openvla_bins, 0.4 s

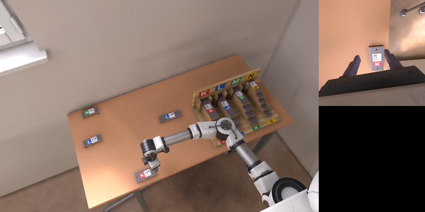R -38 311 1277, 5 54 84, 50 72 -49, 70. Base. Camera 1322, -5 -54 -84

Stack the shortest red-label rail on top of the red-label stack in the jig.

102 151 123 128 140 147 163 128 128 128
